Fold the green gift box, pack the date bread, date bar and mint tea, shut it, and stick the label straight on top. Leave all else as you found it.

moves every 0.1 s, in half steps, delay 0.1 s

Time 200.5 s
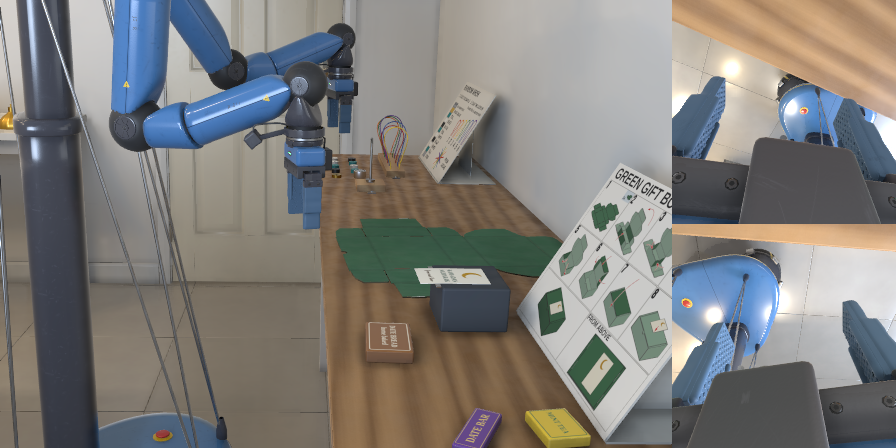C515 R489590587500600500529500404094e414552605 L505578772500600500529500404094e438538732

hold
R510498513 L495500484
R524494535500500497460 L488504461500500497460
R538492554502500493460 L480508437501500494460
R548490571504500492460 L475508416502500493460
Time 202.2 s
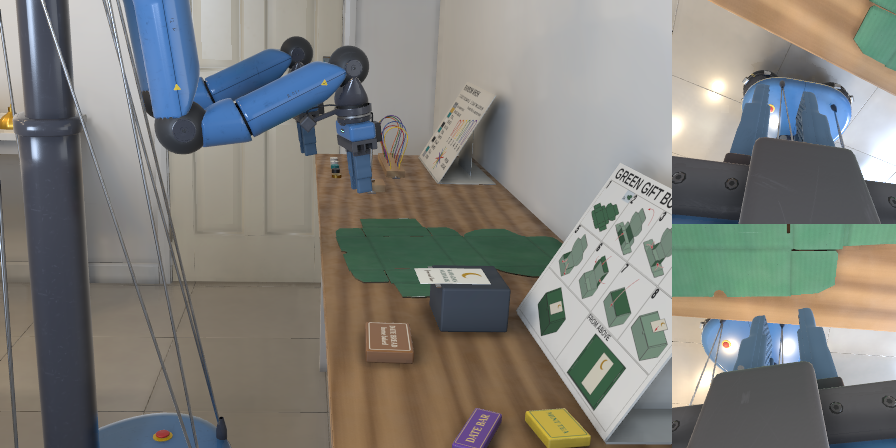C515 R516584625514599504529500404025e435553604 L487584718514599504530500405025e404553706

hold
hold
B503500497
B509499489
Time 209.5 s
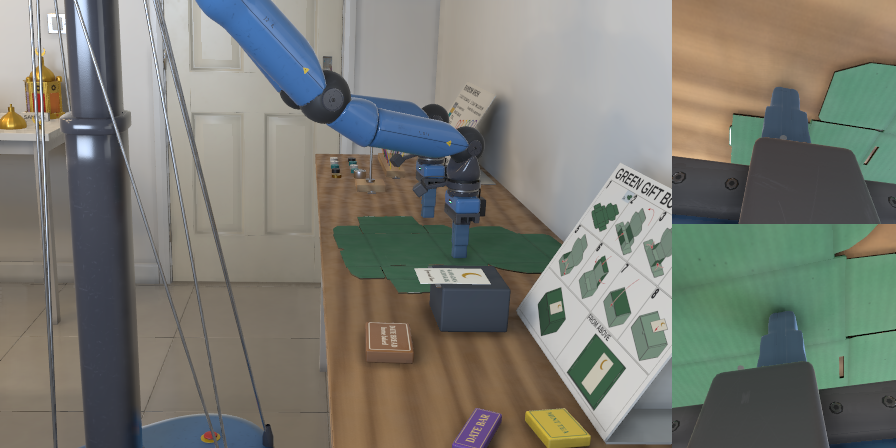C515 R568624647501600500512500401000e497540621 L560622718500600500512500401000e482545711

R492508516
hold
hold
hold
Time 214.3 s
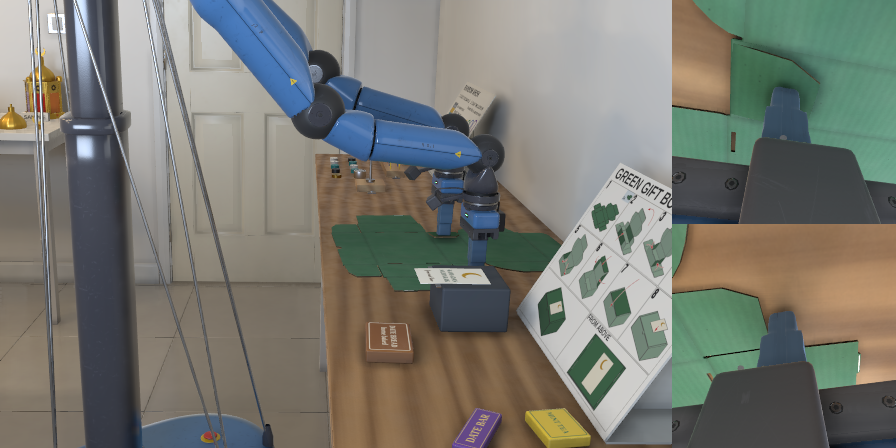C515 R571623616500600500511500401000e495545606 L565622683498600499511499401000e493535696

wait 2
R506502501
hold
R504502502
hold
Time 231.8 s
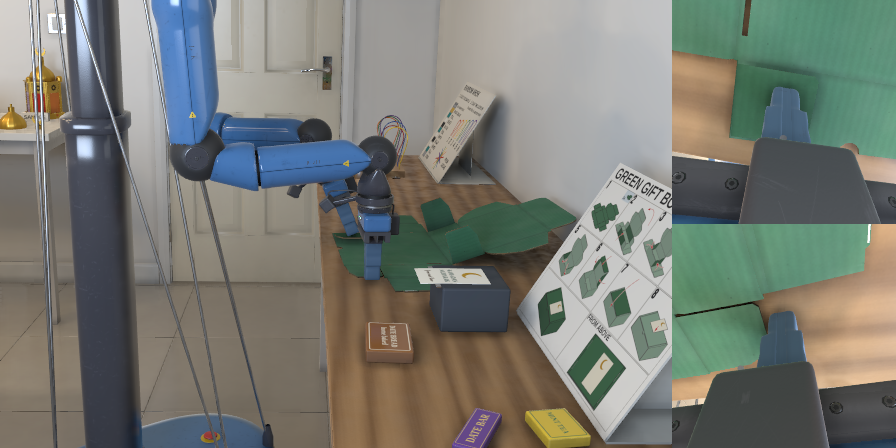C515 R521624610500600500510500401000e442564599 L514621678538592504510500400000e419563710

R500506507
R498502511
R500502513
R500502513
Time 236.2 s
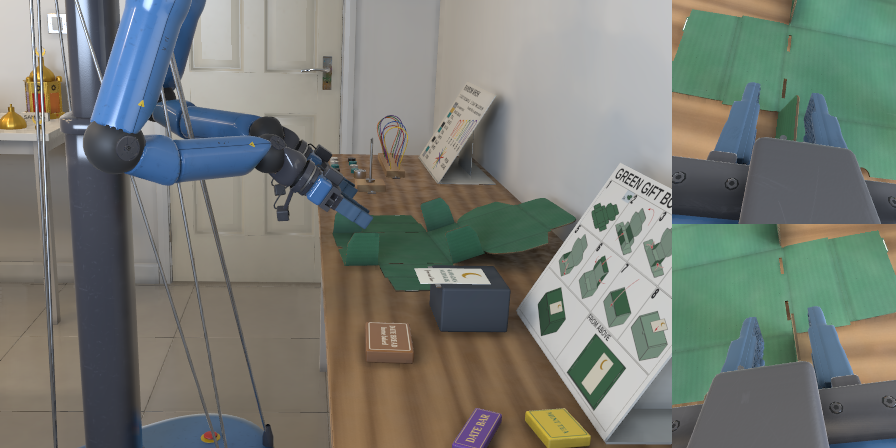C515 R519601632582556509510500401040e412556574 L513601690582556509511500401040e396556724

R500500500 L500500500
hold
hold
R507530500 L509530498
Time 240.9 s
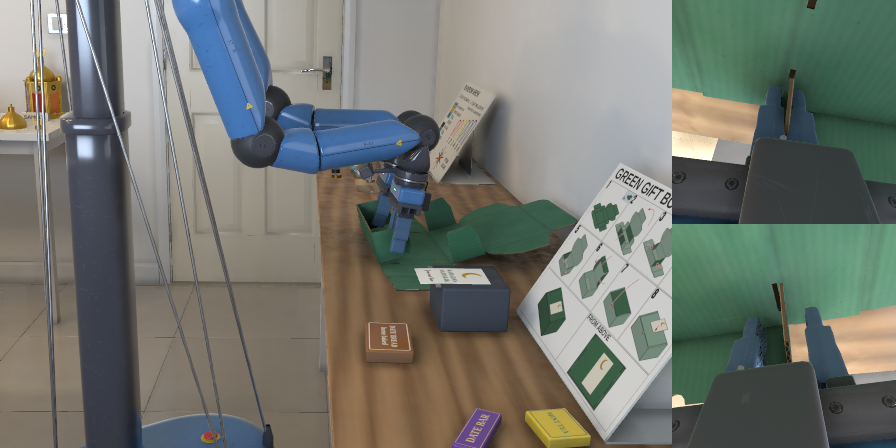C515 R533615633486599499511501401035e466560608 L527620691471596497511500401006e465556702

R500446500504498475540
R513454500502474486540
R528462504500446497540
R544470505500434503540
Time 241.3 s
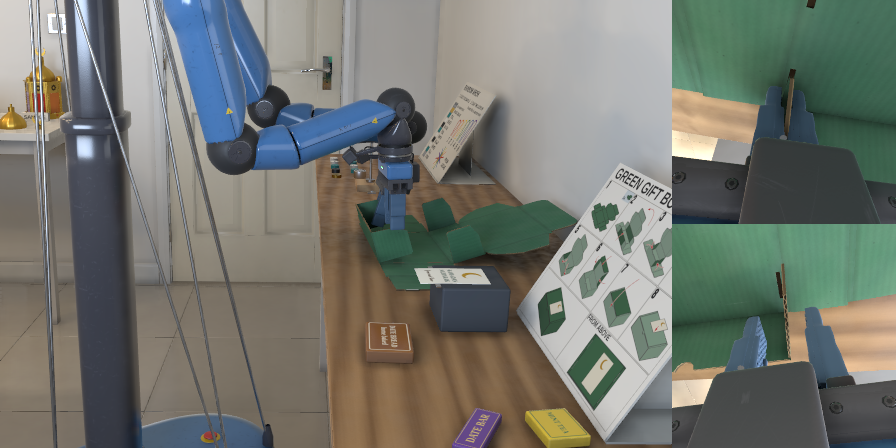C515 R534603633504600501520501402035e458562606 L527620691471596497511500401006e465555702

R551480504498432504540
R555484506500432503533
R556486508500432503500
R556492505500432503500
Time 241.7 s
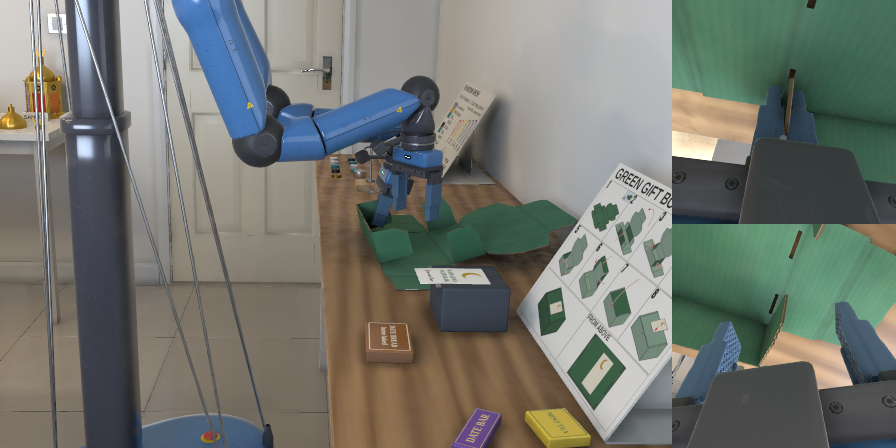C515 R545598634501600503566501425090e470558609 L527620691471596497511500401006e465556702

R556496505500432503500
R555502506498432501500
R552508506498432501500
R541516504500434503500
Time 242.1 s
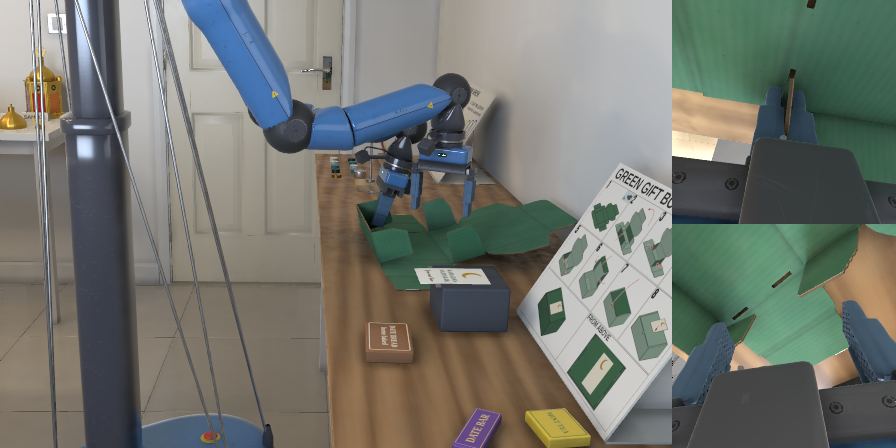C515 R557597636498600502595503468094e483552612 L527620691471596497511500401006e465555702

R528522501500438503500
R514526499500460500500
R504524499
R499514498
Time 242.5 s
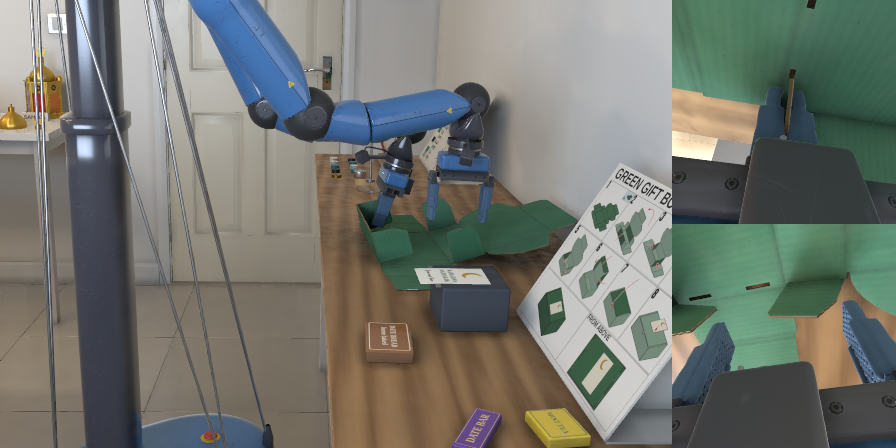C515 R564602636495600500599505510094e490547614 L527620691471596497511500401006e465555702

hold
hold
R497508502
R494516505
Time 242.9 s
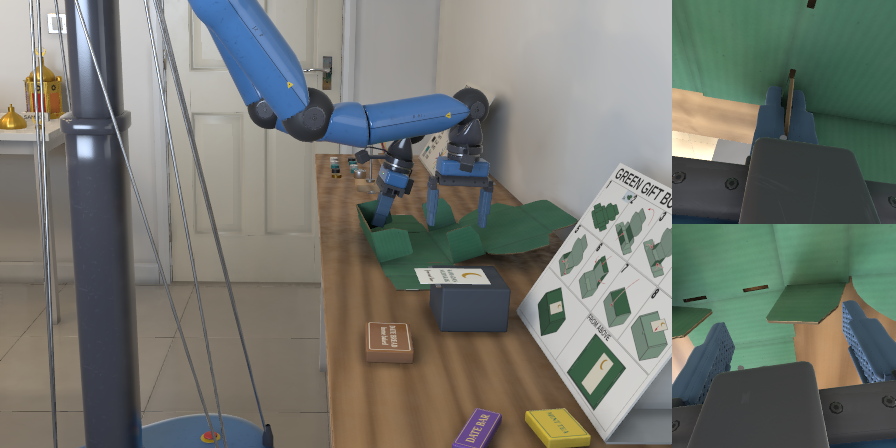C515 R564604636496600500599504511094e490547614 L527620691471596497511500401006e465555702

R491514502
R493510500
R492506499
R487506500
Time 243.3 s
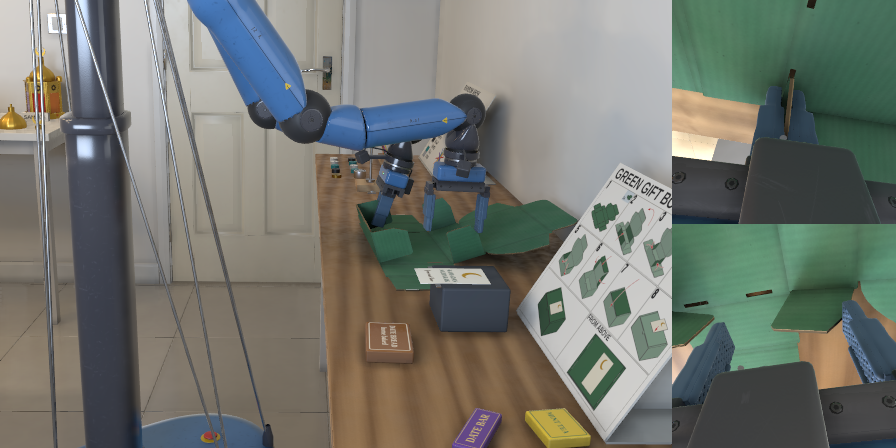C515 R562607637496600500599504510094e488548614 L527620691471596497511500401006e465555702

R482506499
R476506498
R470504497
R468502497
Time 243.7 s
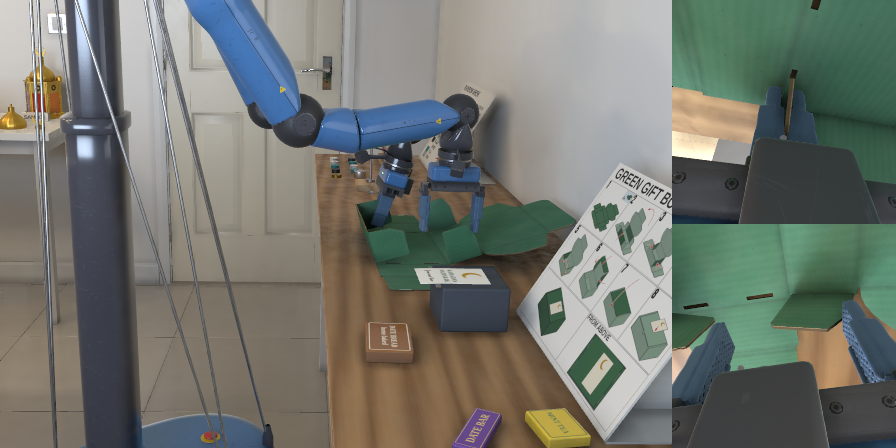C515 R560607636497600500599503510094e485550613 L527620691471596496510499401006e465555702

R466500495
R466500495
R466504495
R466506495
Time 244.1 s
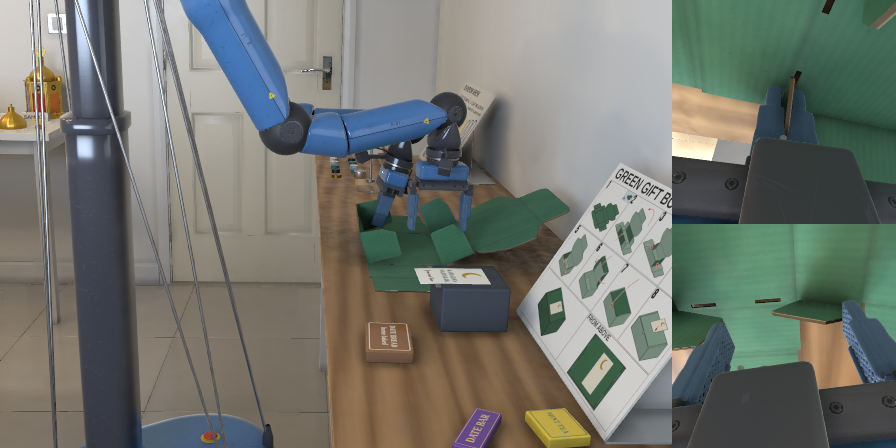C515 R554606636497600500599503510094e479554611 L527620691471596496510499401006e465555702

R465508496
R464510495
R462514493
R462518493
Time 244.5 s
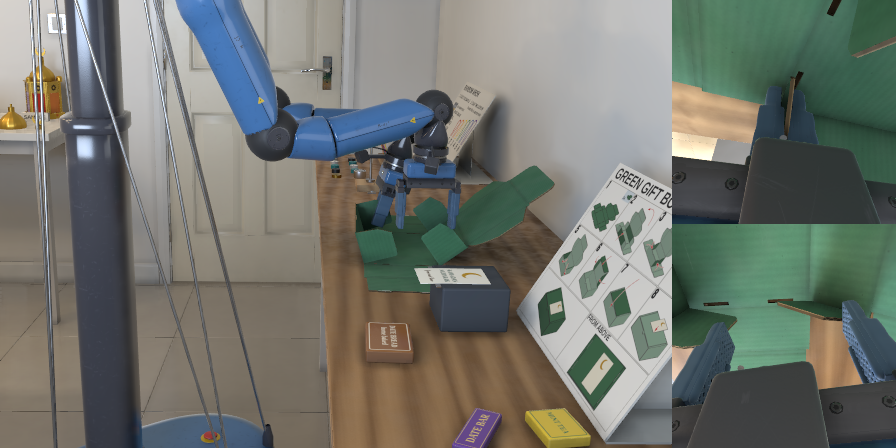C515 R549605636499600500599501511094e473557610 L527620691471596495510498401006e465555702

R472524493498500504500
R485528494498500501500
hold
R491524494499502508500
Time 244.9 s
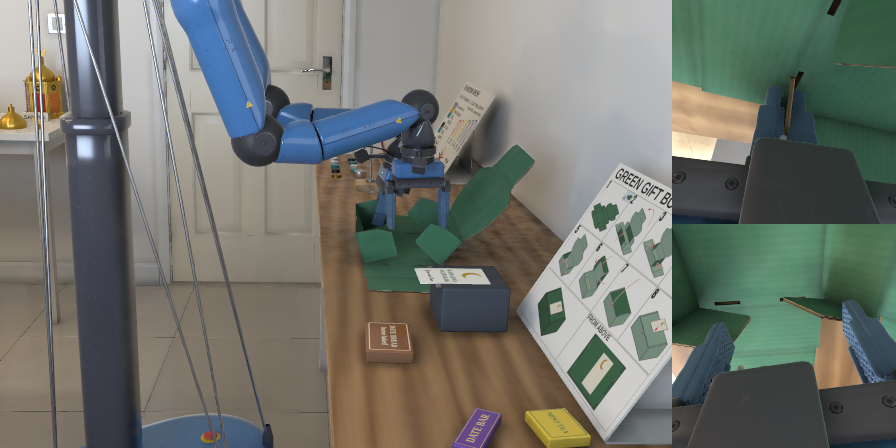C515 R544605635504600501599496511094e468559609 L527620691471596495511498401006e465555702

hold
hold
R484518482498516517500
R476512471498526521500
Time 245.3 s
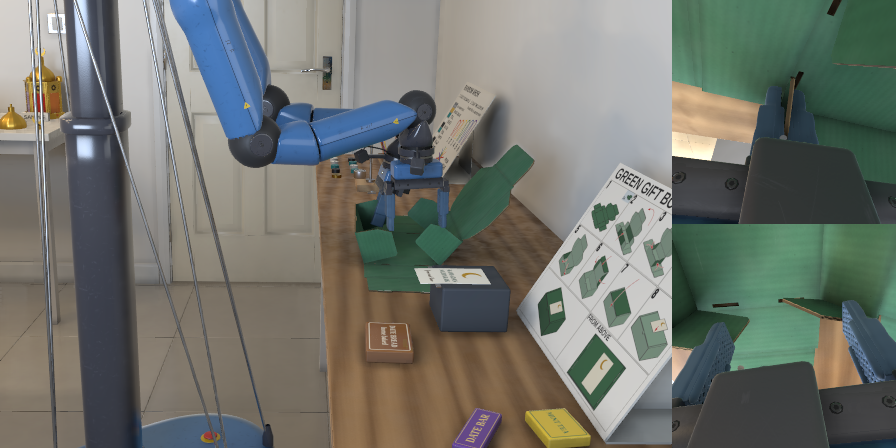C515 R544605635505600501599495511094e467559608 L527620691471596495511498401006e465555702

R468516477499520518500
R466520491
R465520496
R469520498
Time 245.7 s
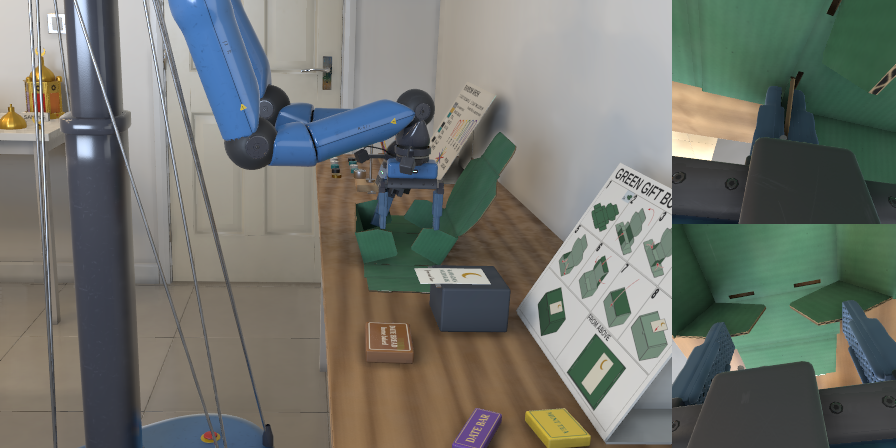C515 R540605632500600501600500498094e465560607 L527620691471596495510498401006e465555702

R480522497499502506500
R492522499500500500500
R493522498500500500500
hold
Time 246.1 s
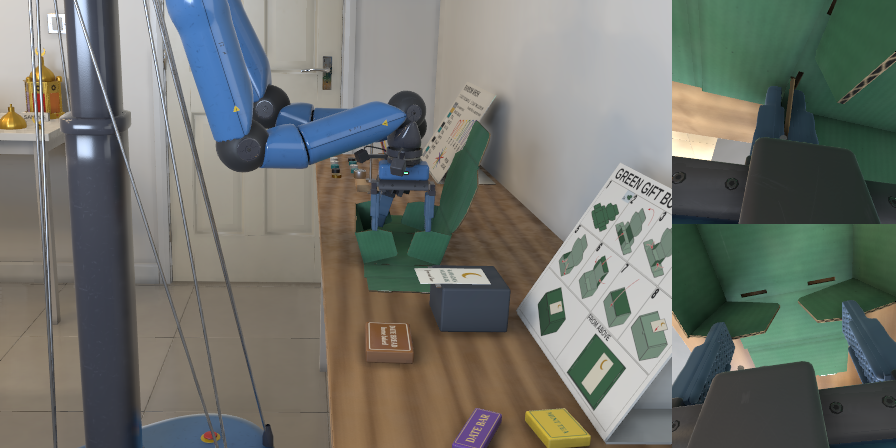C515 R536606632501600500600499498094e461561606 L527620691471596495510498401006e465555702

hold
L503502500504500499523
hold
hold
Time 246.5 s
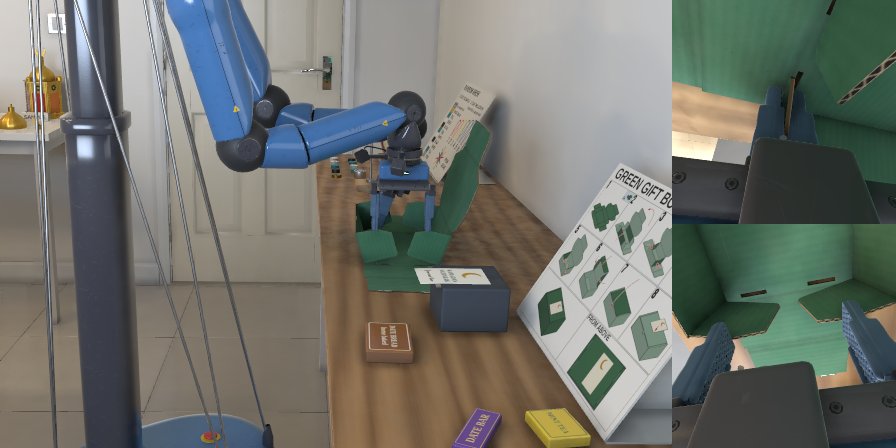C515 R536606632500600500600500498093e462561606 L527620691471596496510498401006e465555702

hold
hold
hold
R494522499500500500489 L502498499502500499500
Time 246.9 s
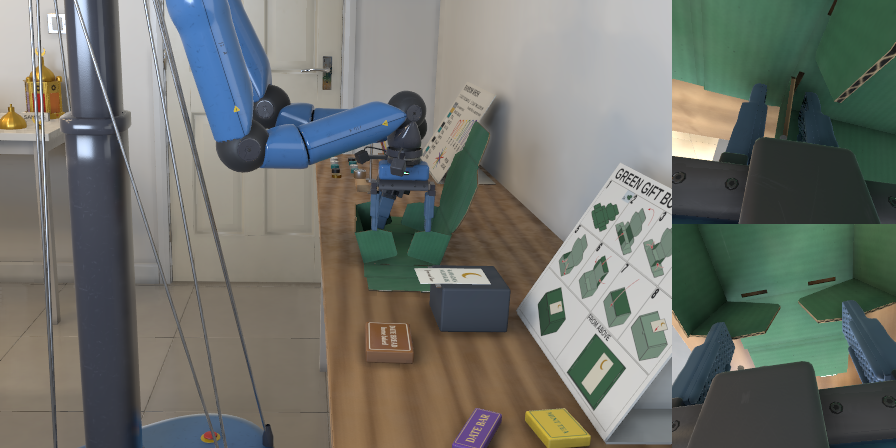C515 R536606632500600500600500498094e462561606 L527620691471596497510500401029e465555702

R496524498 L502486499500500487500
R497526500500500500476 L502472499499500476500
R496528498 L500462500499500468500
R497528500498500501471 L500452500499500468500
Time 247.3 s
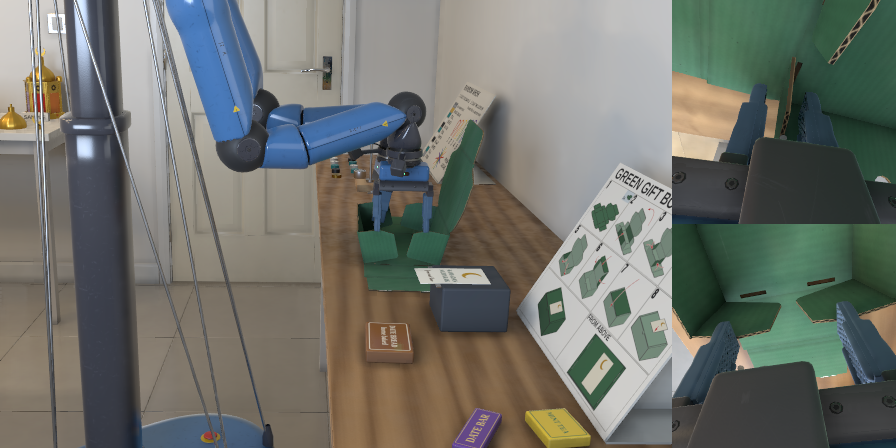C515 R536606632500600500600500498085e462561606 L527617691481598497510499401029e459558702

R499524498 L498448501498500471500
R499520498500500500486 L500448507499500476500
R499522498 L512458539502502486500
R504520499500500500496 L524472575503506498470
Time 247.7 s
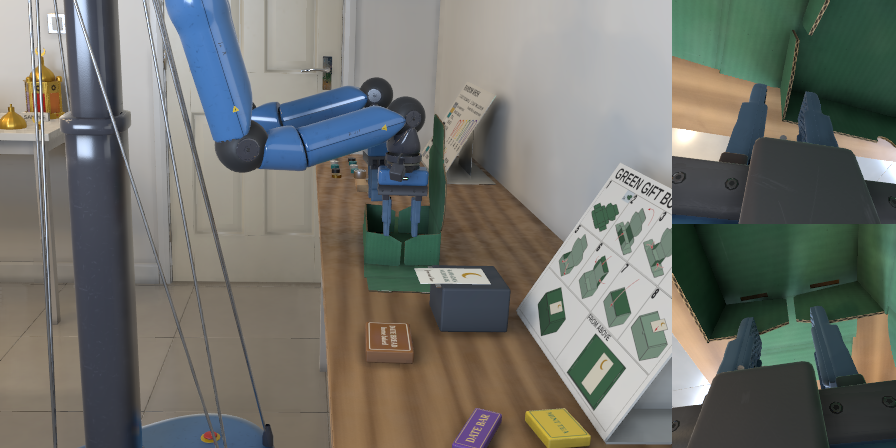C515 R536608632500600500600500498043e461561606 L527604692505600496510496401029e447562703

R504522499 L534492595502506503500
R506524498 L538512601501506504500
L540528600502506503500
R506524498 L536540595504506505500
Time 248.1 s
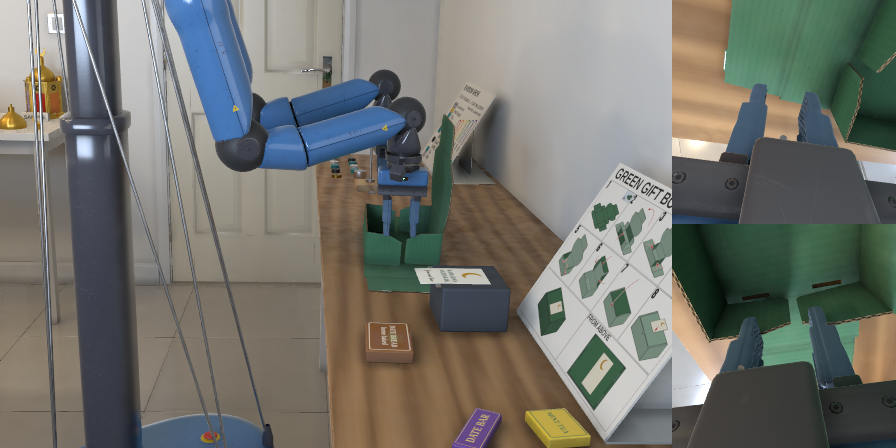C515 R535608632499600500600501498041e462561606 L533603714504600497505497400024e453560708

L531558582504508505500
L528572564504508502500
L520574540504506502500
L512562519504506502500
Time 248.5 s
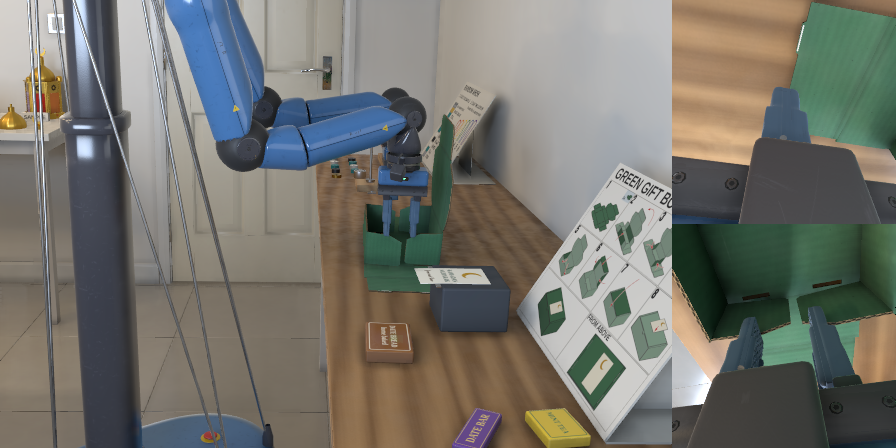C515 R535608632498600500600502498041e462561606 L539616730501600499499499400000e460557713

L506538505
hold
hold
hold
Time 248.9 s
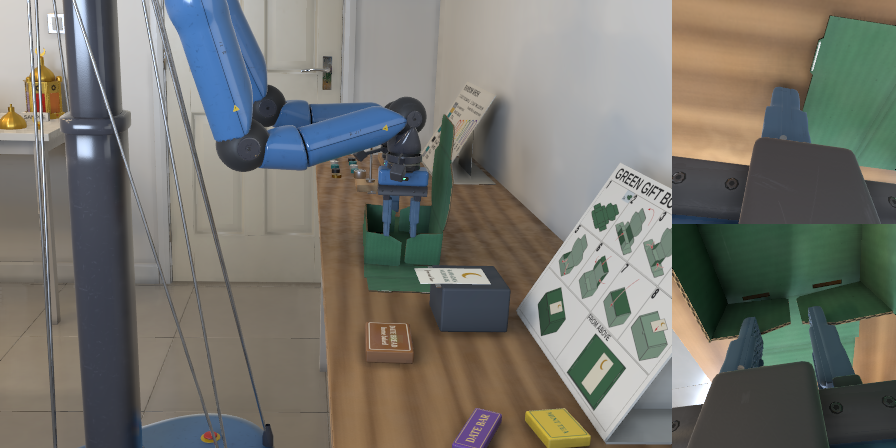C515 R535608632498600500600502498041e462561606 L539622732500600500497500400000e462556714

L504504499
hold
L506506498
L506512495
L505516494
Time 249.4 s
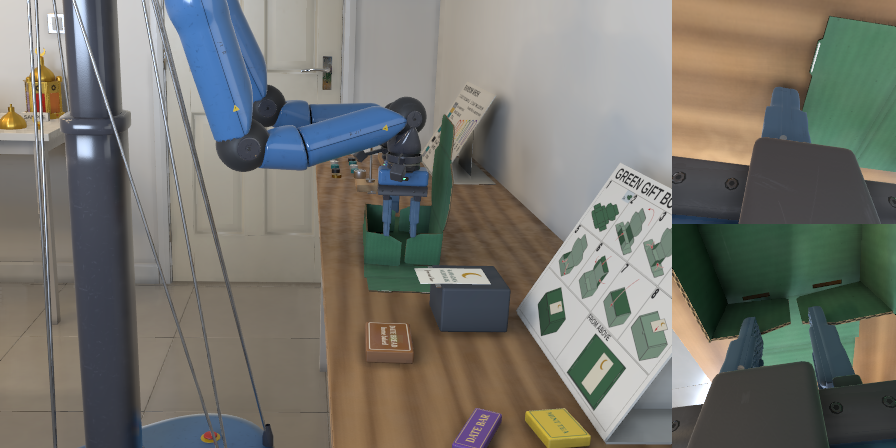C515 R535608632498600500600502498041e462561606 L539623731501600500497500400000e462556714

L505514494
L504510492
L504506489
L504504489
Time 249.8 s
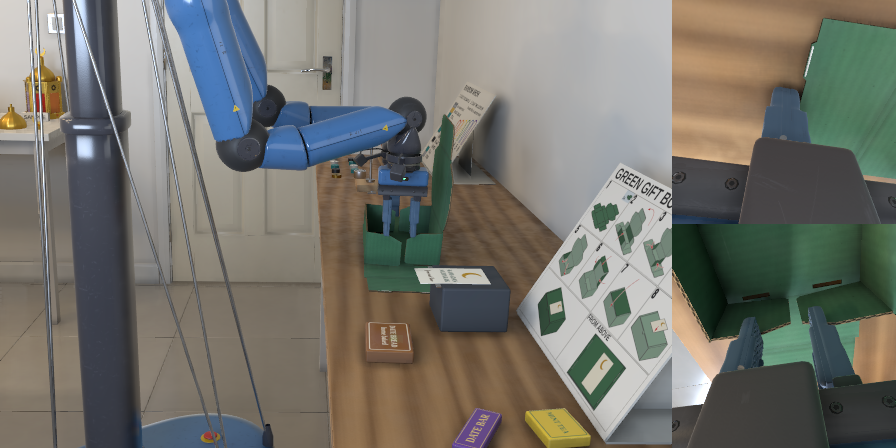C515 R535608632498600500600502498041e462561606 L539625730501600500497500400000e462556713

L503504488
L504502489498500501500
L503496488
L505490486
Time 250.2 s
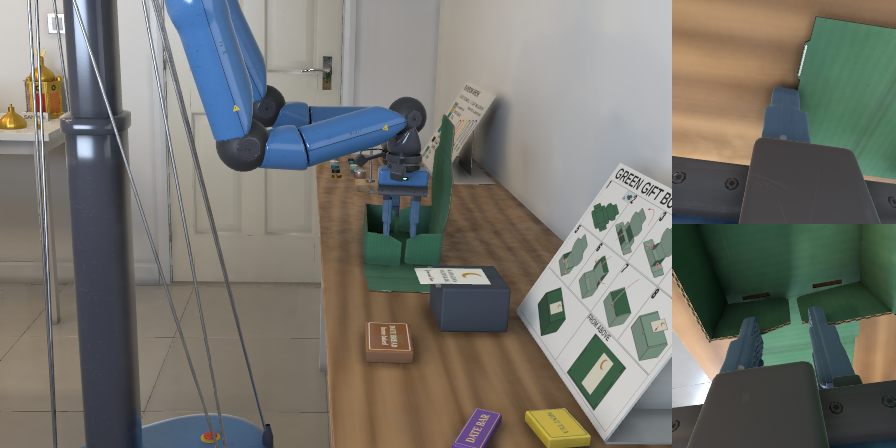C515 R535608632498600499600502498041e462561606 L539625729501600501497501400000e462557713

L504484485
L504476482
L503472478
L502470473
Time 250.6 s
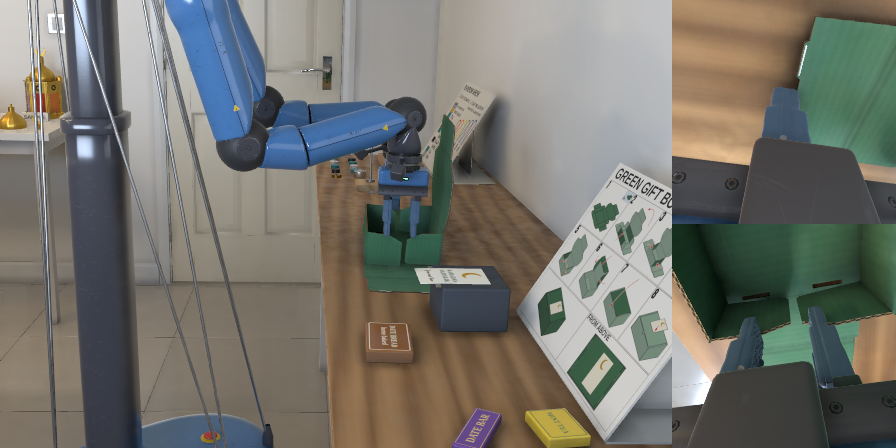C515 R535608632499600499600501498041e462561607 L540619728501600501498501400000e462557712

L503472470
L502478466
L501482464
L502492483
